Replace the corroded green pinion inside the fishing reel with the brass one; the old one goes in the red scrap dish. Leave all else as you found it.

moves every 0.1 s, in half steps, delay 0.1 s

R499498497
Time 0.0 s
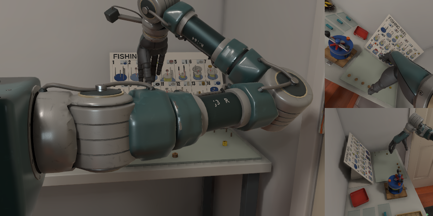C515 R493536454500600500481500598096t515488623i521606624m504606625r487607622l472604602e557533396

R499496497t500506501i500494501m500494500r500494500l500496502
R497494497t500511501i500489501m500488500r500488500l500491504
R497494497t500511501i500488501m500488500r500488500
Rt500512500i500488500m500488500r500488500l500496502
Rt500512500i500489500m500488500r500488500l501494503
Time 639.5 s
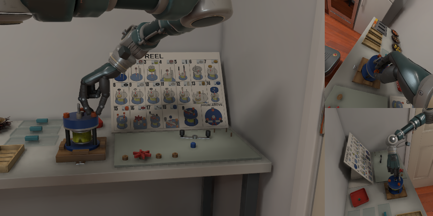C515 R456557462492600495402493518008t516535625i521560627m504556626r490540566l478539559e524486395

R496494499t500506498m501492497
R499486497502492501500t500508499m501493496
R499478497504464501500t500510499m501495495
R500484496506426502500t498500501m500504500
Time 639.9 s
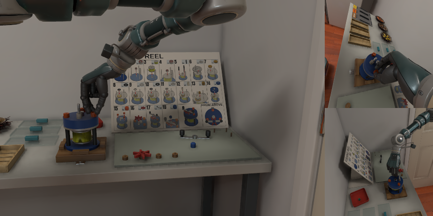C515 R456556462492600496405493531001t516540624i521558626m504553625r490540566l478539559e525486394

R499492497509394504500
R498498499509378506500m500504502
R497498501509372506500t500498500
R498498499511372504500
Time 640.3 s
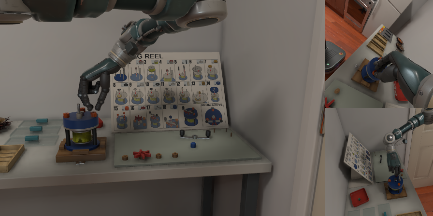C515 R456554462491600496409491460005t514537625i521558626m504556625r490540566l478539559e514488410

R499498497511372504500
R499498497509372504500
R498498499509372504500
R500498500512372503500
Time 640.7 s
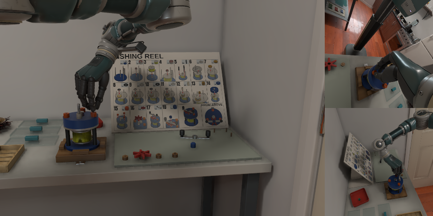C515 R456554462490599496475494403005t514537625i521558626m504556625r490540566l478539559e499488422

R500498500512372503500
R500498500512370503500
R498500499512370503500e476442512
R498498499512372503500
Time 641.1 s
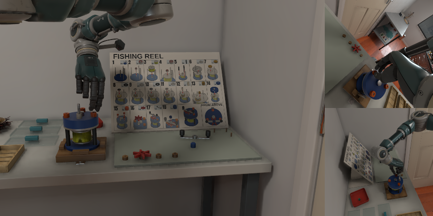C515 R456554462490599496560503420005t514537625i521558626m504556625r490540566l478539559e494483426

R498496499509372504500
R496498499509374506500
R496500499510374506500
R497500497511374504500
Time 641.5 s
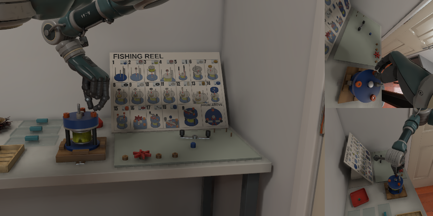C515 R456554463491599496600509497005t514537625i521558626m504556625r490540566l478539559e500477421

R495498496511372504500
R495498496510372506500
R496498494510374506500
R498500495510376506500
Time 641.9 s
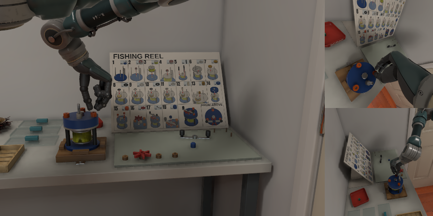C515 R455554463491599495564509577005t514537625i521558626m504556625r490540566l478539559e515478407

R498500495510380506500e571518404
R499500497510394506500
R500502500510410506500
R500504500509422506500
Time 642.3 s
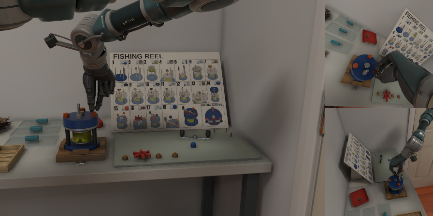C515 R455554462492600495489504599005t514537625i521558626m504556625r490540566l478539559e526481391

R500502500505448504500
R500500500503478503500
hold
R499498497500500500500
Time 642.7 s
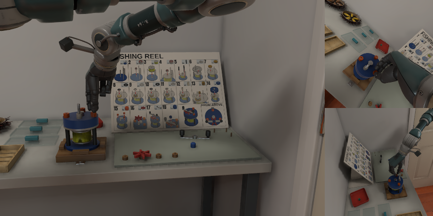C515 R455555462491600496460500592005t514537625i521558626m504556625r490540566l478539559e528482388

hold
hold
hold
R497508497
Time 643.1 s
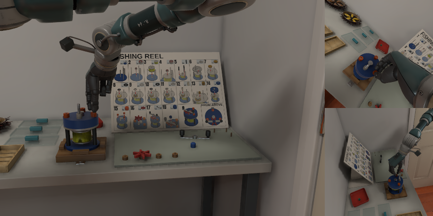C515 R455555462492600496460500592005t514537625i521558626m504556625r490540566l478539559e528482388

R495514496500504500500
R495512496498520499500
R497504497496542499500e496512509
R497504497493570497500m499500500e490524524
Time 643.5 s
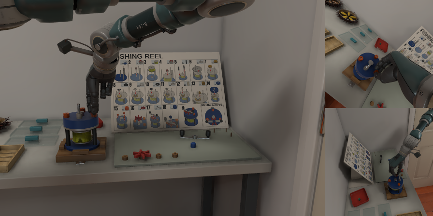C515 R455556462491600496473502596006t514536625i521558626m504556625r490540566l478539559e527483390

R496504499491590494500t501501499m499499500
R498504499491606494500i500499500m499498500
R497502501491616494500t502501499m500497500
R498502499490624494500t502502499m501497500
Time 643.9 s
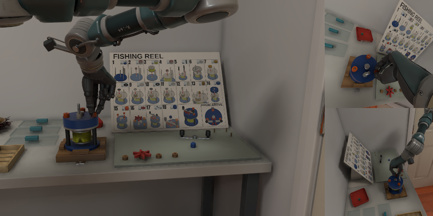C515 R455557462490599496541508591006t514536624i521558626m503555626r490540566l478539559e520485402

R498502499489626491500e420494593
R500502500489626491500t501502501m501501499
R500500500490626492500m501502498
R499502497490628494500t502504502i500499500m501502498
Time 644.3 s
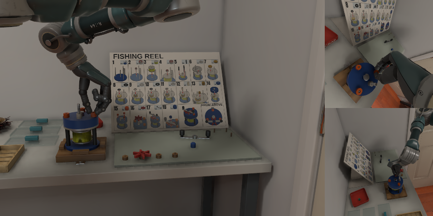C515 R455557463491599496596510527007t514535625i521558626m504557625r490540566l478539559e504485418

R501502496488628493500t503506500i500498499
R501502496488628493500t503507498m500498499
R501500496488626493500t503509496m499496501
R502500494490626494500
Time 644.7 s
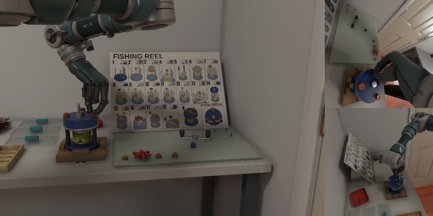C515 R455557463491600496582505443007t515536625i522558626m504558625r490540566l478539559e496491425

R502500494490628494500t501501498m499496501
R500502494490628494500t500501497m500496500
R500502496489628496500e516458493
R500500496489626496500t499504499m501497499
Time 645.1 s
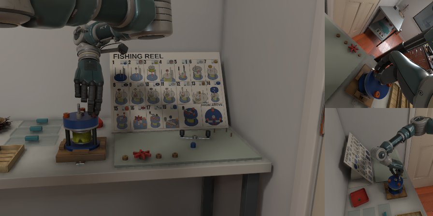C515 R456558462491600496509497401007t516534623i521557626m503555626r490540566l478539559e497492424

R499498497491630494500t499507500m501499498
R498500495489630496500t499507500m502499496e568490450
R499500493489628496500
R496500494489628496500m499499500
